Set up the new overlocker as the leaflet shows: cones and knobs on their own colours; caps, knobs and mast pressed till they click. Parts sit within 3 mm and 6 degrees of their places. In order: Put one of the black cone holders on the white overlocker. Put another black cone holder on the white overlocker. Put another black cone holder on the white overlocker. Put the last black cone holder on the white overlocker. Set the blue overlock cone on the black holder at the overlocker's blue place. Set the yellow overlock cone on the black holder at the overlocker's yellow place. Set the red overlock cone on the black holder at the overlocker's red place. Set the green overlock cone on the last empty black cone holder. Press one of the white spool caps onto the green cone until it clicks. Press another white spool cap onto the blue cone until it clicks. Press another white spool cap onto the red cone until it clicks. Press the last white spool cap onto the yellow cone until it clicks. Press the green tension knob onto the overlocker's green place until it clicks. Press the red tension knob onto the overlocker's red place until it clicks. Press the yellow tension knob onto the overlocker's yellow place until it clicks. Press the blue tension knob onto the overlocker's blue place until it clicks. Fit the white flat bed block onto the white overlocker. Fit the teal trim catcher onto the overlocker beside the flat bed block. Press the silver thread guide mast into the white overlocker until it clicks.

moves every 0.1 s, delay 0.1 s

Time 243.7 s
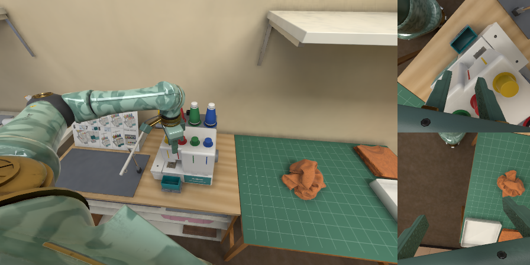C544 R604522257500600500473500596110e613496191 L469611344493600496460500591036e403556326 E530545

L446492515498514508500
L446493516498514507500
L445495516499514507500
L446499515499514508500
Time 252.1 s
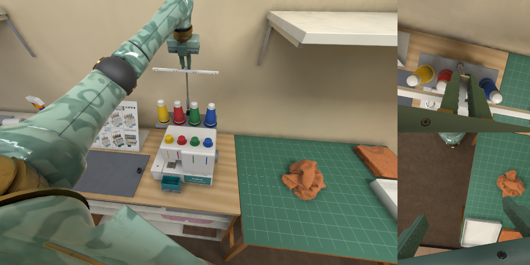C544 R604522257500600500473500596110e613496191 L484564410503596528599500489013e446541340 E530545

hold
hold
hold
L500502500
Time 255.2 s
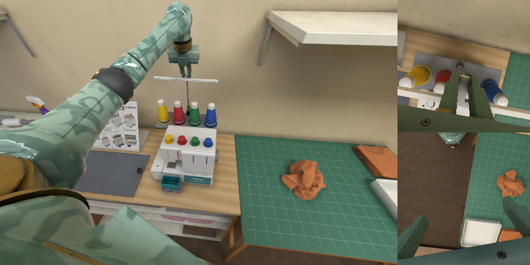C544 R604522257501600500473500596110e613496191 L484571409505596528599499488031e442547339 E530545

hold
hold
hold
L500494498
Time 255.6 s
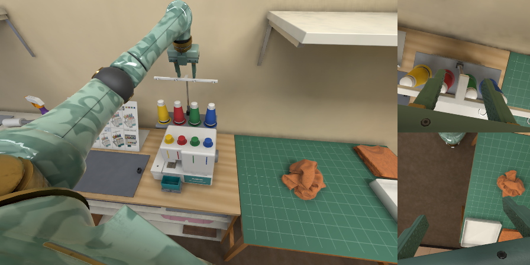C544 R604522257500600500473500596110e613496191 L484571409505596528599499488054e442547339 E530545

L499482494
L498470491
L498461489
L498457487
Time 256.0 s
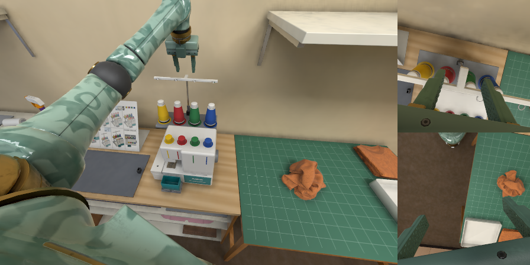C544 R604522257500600500473500596110e613496191 L483562406505596528599499488054e441543340 E530545

L498457487
L498462489
Re500500500 L499471491e498475497
L499482495e498481498
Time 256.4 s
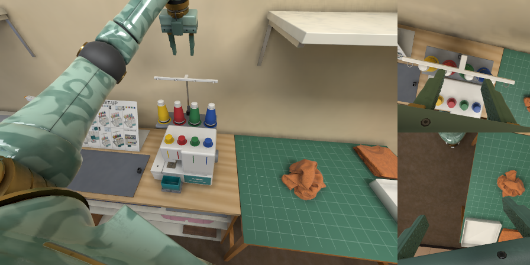C544 R604522257500600500473500596110e613496192 L483544401505596528599499488054e441533340 E530545

L499492498e499490499
Le500498500
hold
hold
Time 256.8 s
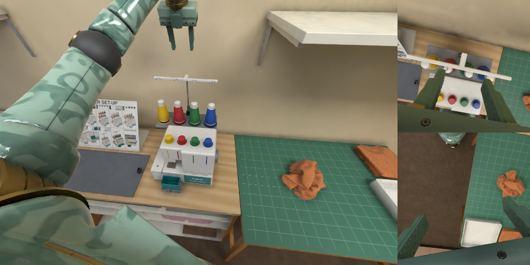C544 R604522257500600500473500596110e613496191 L482541400505596528599499488054e441528339 E530545

hold
hold
hold
hold
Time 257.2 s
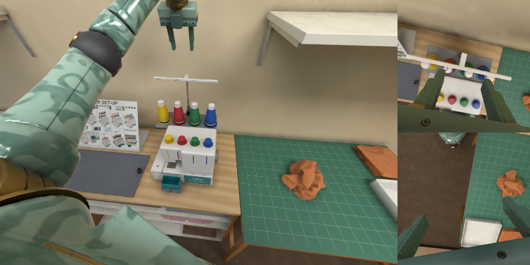C544 R604522257500600500473500596110e613496191 L482541401505596528599499488054e441528339 E530545

hold
hold
hold
hold
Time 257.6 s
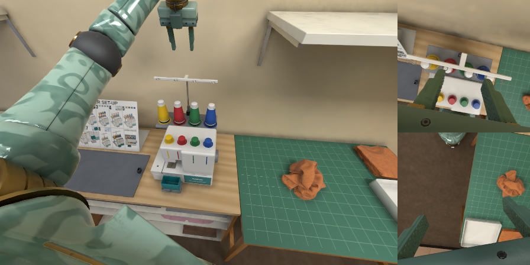C544 R604522257500600500473500596110e613496191 L482541401505596528599499488054e441528339 E530545

done
